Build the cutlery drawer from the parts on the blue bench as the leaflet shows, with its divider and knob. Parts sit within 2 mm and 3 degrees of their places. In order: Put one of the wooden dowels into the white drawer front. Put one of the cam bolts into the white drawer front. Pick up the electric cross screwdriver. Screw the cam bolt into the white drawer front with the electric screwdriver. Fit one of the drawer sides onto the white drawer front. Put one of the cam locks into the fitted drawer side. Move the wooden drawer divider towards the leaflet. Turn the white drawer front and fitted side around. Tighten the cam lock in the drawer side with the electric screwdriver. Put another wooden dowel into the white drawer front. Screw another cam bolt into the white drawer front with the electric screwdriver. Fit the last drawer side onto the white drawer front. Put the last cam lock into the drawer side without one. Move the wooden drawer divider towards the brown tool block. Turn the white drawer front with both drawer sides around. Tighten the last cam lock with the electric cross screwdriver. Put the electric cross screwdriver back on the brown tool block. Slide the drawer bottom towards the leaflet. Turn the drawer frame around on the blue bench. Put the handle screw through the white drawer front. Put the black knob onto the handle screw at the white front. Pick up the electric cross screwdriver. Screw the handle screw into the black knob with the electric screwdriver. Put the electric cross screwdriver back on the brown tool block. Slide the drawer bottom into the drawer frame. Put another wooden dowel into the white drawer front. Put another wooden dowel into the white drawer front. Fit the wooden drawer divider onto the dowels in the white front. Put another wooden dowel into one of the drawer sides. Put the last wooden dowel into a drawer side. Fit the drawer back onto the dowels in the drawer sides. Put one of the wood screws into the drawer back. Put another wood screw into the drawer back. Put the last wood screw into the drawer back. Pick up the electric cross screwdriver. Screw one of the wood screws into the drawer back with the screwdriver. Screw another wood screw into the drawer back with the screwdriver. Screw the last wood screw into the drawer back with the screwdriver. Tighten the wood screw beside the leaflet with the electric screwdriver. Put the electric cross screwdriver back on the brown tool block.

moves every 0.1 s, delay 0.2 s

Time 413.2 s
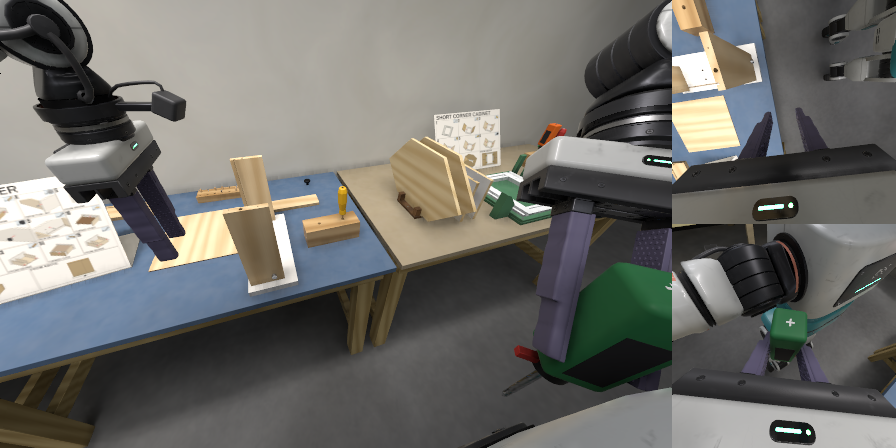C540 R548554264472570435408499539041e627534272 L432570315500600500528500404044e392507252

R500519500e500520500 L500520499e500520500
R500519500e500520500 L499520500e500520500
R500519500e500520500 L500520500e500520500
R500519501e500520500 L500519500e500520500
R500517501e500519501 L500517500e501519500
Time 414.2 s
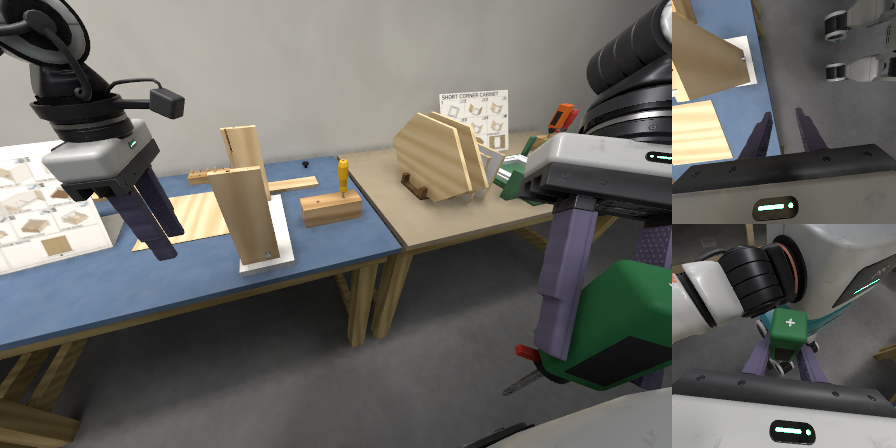C540 R548553264472570435408500539041e627532272 L432569315500600500528500404044e392505251

hold
R494507511505500503500 L501508506502500494500
R487514524511500505500 L502515513504500487500
R481518534514500506500 L501520517505500483500
R479521538516500507500 L502520518506500482500
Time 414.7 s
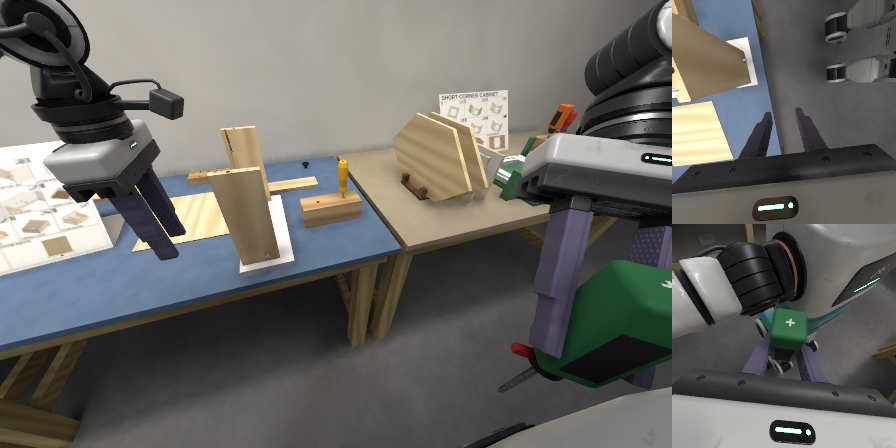C540 R546556268470573438408495539041e627532273 L433571317506600502528500404044e389509251

R478522539518499507500 L502519518506500482500
R478522538519499507500 L502519518506500482500
R475522534519499506500 L502519518506499482500
R472523528518499506500e494492506 L502519518506499482500
R467523520518499505500 L502518518506500483500
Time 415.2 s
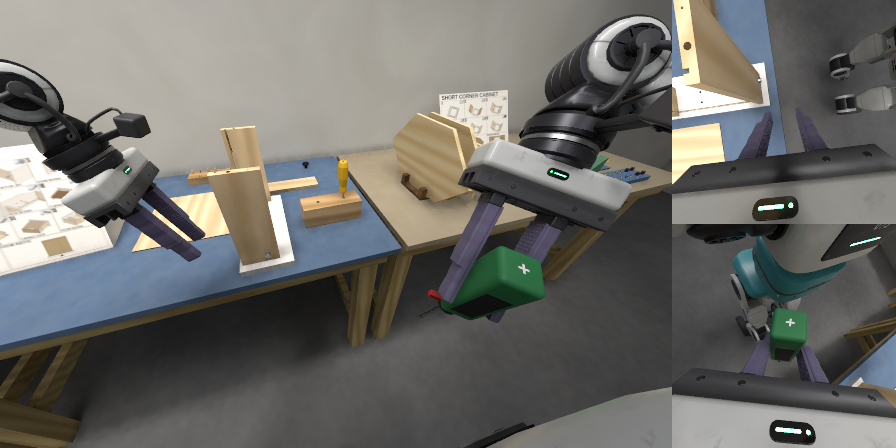C540 R535568288462584463409473532041e624529277 L434582326539591511528500404044e380524249

R464524514519499505500 L501518518506500483500
R462525511519499504500 L502517518506500482500
R462525510519499504500 L501517518506500482500
R462524509519498503500 L501517517506500482500
R462523509519498502500 L501516517506499482500
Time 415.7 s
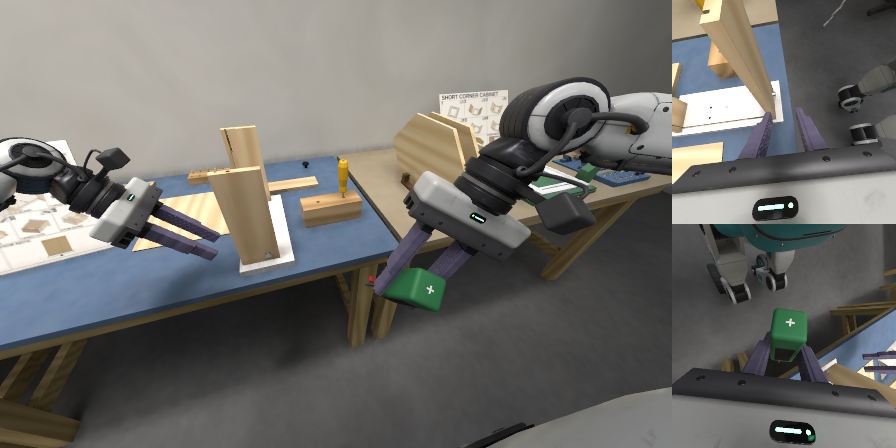C540 R516582298456589492411458517041e617522285 L435592336567572519528500404044e378541249

R462523509519498502500e458474528 L501515516505499484500
R461523510518498502500 L500513513504500487500
R461523509518498501500 L501507507503500492500
R462523508519499500500 L500502503
R462522507520499500500
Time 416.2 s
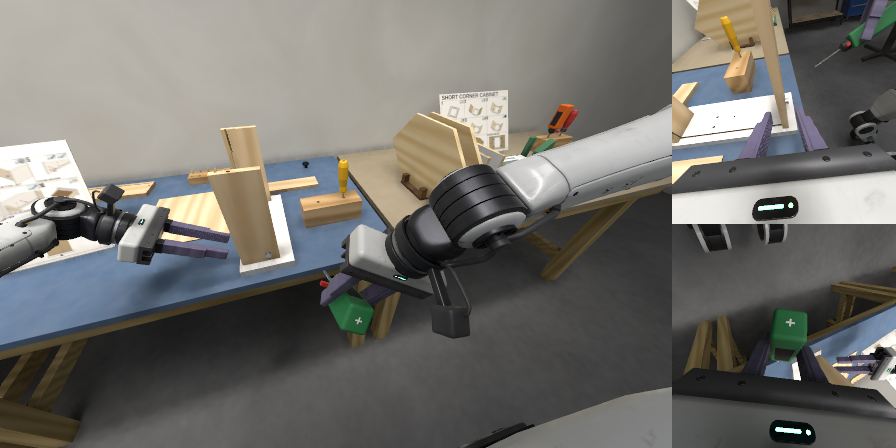C540 R495596303454586522412453497041e592511302 L436600344584548525528500404044e383556254

R462522508519499500500e429527529
R461521509519499499500e428536521
R463521508518499499500e431533511
R468517506516499499500e439525501
R475512505513500499500e453519497
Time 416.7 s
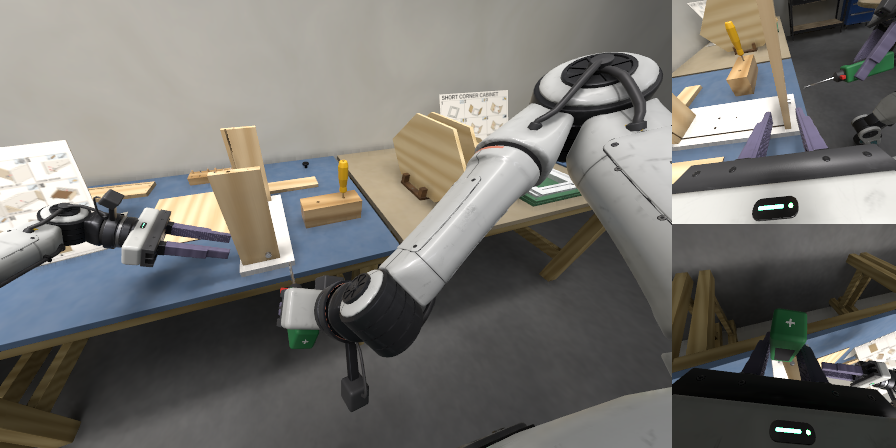C540 R475609308456574550410461479041e553524316 L436600345585547525529500404044e383556254

R486506503507500500500e474512496
Re493504498
hold
hold
R500499500
